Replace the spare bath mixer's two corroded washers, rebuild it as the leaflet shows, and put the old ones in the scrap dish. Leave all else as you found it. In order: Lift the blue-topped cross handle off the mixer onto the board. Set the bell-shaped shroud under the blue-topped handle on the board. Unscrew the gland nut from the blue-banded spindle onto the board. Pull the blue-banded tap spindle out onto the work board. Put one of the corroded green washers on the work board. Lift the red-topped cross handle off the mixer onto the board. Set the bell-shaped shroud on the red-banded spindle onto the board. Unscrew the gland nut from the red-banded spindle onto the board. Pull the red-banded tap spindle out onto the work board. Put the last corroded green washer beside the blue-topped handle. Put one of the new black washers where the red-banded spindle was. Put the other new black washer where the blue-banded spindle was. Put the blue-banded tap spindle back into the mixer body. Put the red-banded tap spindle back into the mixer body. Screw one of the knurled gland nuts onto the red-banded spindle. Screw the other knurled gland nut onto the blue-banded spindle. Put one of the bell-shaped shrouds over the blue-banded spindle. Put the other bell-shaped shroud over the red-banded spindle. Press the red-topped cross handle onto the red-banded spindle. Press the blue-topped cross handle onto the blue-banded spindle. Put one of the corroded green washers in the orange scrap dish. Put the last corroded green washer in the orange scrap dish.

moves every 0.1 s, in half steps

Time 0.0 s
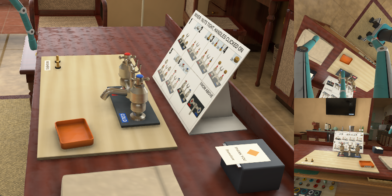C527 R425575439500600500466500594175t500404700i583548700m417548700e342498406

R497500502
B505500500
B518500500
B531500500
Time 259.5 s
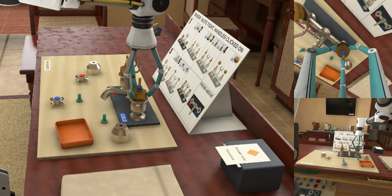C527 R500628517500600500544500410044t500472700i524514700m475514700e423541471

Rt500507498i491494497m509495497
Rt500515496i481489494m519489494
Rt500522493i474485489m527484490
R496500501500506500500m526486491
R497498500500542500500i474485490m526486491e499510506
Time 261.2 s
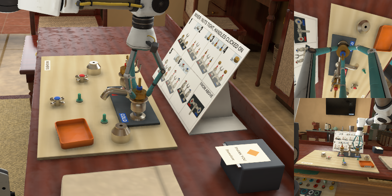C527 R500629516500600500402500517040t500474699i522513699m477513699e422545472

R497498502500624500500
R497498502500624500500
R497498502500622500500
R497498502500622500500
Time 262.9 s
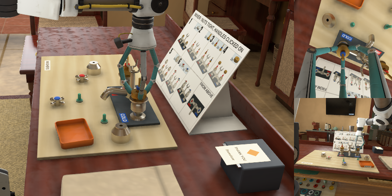C527 R500629516500600500482500598040t500474699i522513699m477513699e421548473

R497496502500584500500
R497496502500578500500
R497496502500542500500
hold
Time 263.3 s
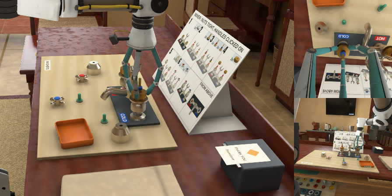C527 R500629517500600500521500598040t500474699i523512699m477513699e421549473

R497496502
hold
R497496502500506500500
R497496502500540500500i471489490m524483491
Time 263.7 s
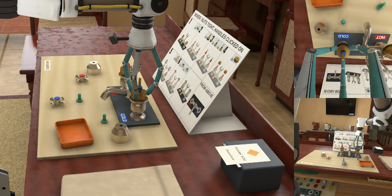C527 R500629517500600500525500597040t500474699i523512699m477514699e421549473

R497496502500570500500
R497496502500564500500
R497496502500536500500
Ri469493490m522479491
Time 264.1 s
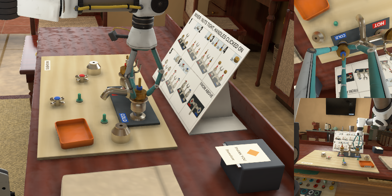C527 R500629516500600500554500584040t500474699i524510699m479516699e420550474

Ri468494490m521477491
Ri468495490m520477491
R497496502499504498500
R497496502499520498500i468496489m520476490
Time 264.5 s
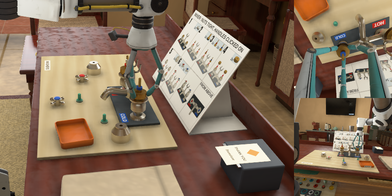C527 R499629517500600500555500584040t500474699i524511699m478515699e420550474

R498496501500534500500
R498496501500530500500
R497496502500518500500i467497489
hold
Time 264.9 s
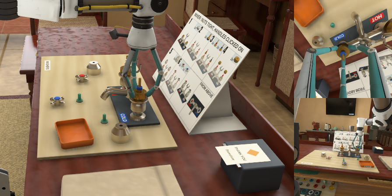C527 R499629517500600500566500575040t500474699i522514699m478514699e420550474

Ri466497489m520476490
R498498501i470493490
hold
hold
Rt500515496i479493493m517484493
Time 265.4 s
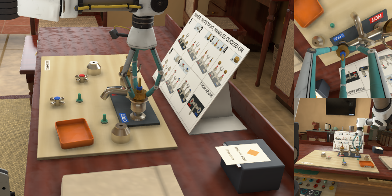C527 R499629517500600500566500575040t500474699i521514699m477514699e420550474

Rt500505499i492498498m505494498
Rt500499500i500501500m499500500
Rt500499500i501501500
Rt500499500i501502500m498500500
Rt500498500i501502500m498501500
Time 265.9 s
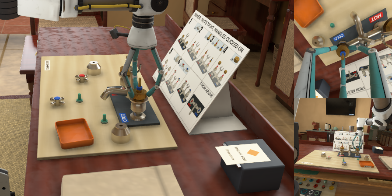C527 R500628517500600500567500574045t500471699i524515699m475515699e421550474

Rt500496500i502502500m496502500
Rm497502500
Rt500498500i503501500m498501500
Ri503501500m499500500
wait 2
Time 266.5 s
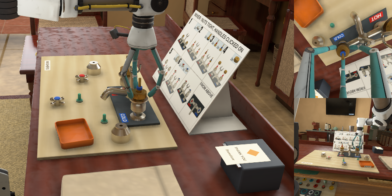C527 R500628517500600500567500574052t500467699i528516699m472517699e421550474

Ri502500500
hold
Ri502500500
hold
Ri502501500
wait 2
R496480501
R496456501
R497426502
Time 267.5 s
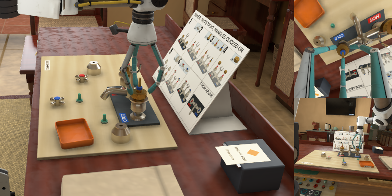C527 R499624517500600500567500574054t500467699i529517699m472517699e421549473

R496412498500498500500t500496500i503502500m497502500
R490418485500484500500t500494500i504503500m494503500
R483436465500470500500
R471472435500460500500
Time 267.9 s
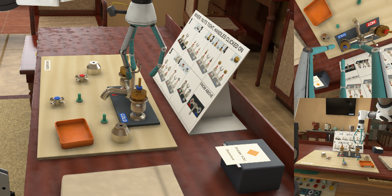C527 R498610513500600500558500581064t500462699i533519699m467519699e421544468

R463504413500458500500
R459540404500456500500
R461560410500456500500
R467580423498456501500
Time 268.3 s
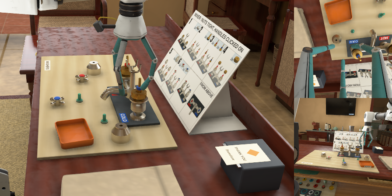C527 R492617496501600500534500594065t500462699i533520699m466519699e413544454

R472590439500458503500
R480590458500458500500
R487580475500458500500
R492560489500456500500
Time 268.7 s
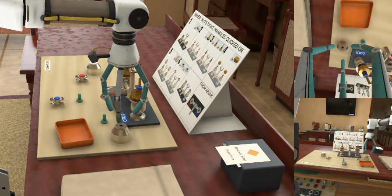C527 R489633489500600500508500600065t500462699i533520699m466519699e408547450

R495542496500458500500
R497522500499472498500
hold
hold
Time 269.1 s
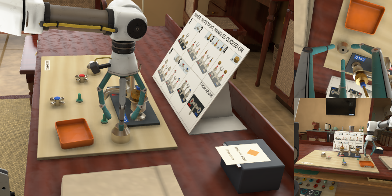C527 R489637488500600500492500600065t500462699i533520699m466519699e408549451

R497500502500500500500
hold
R497504502
R498518501
R498536501
R498550501
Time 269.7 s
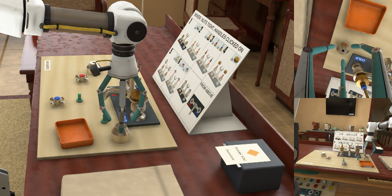C527 R489639488500600500492500600065t500462699i533520699m466519699e408550452

R497554502
R496544501
R497530500
R498516501
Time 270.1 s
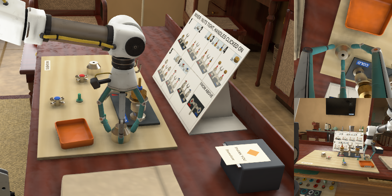C527 R489648488500600500492500600065t500462699i533520699m466519699e408553454

hold
hold
Rt500502500i498499500m502499500
Rt500504500i496497500m504498500
Rt500504500
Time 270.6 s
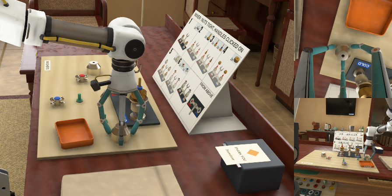C527 R489649488500600500492500600061t500463699i532519699m468519699e408553455

Rt500504500i496498500m504498500
Rt500504500i496498500m504498500
Rt500504500i496498500m504498500
Rt500504500i496498500m504498500
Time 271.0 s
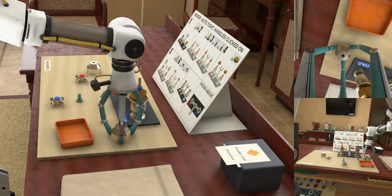C527 R489649488500600500492500600051t500468699i528516700m472516699e408553455

Rt500500501i500499500m500499500
Rt500504499i495496499m505497499
Rt500508498i489493497m511494497
Rt500512497i485492496m514492496
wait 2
R496494501t500510498
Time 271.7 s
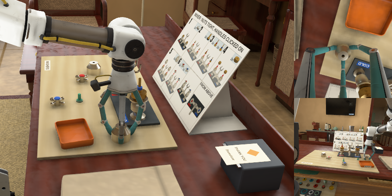C527 R489649488500600500492500600049t500470699i526516699m473516699e408554455

R497486502500498500500
R497464502500488500500
R499438506500478500500
R501410512500470500500
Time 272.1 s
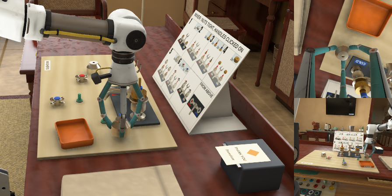C527 R489641489500600500483500599049t500470699i526516699m473516699e408551453

R504390519500468500500
R510384532500468500500
R515386546500468500500
R521396561500468500500
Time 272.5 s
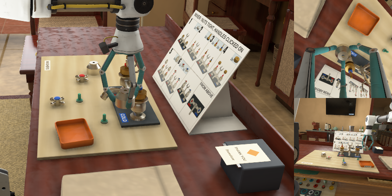C527 R491621495500600500464500593049t500470699i526516699m473516699e411544452

R526408575500468500500
R533430589500468500500
R535454595500470500500
R531488586500470500500
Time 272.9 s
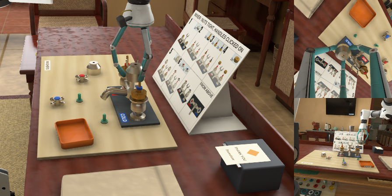C527 R497610510500600500447500585049t500470699i526516699m473516699e419540462

R523516564500470500500
R511546536
R503562515499490498500
R497560502
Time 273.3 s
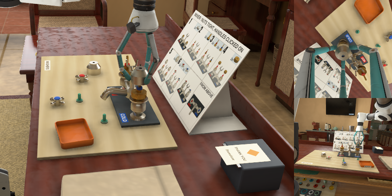C527 R500618517500600500437500578049t500470699i526516699m473516699e422542471

R497542500
R497522500
hold
R497502502
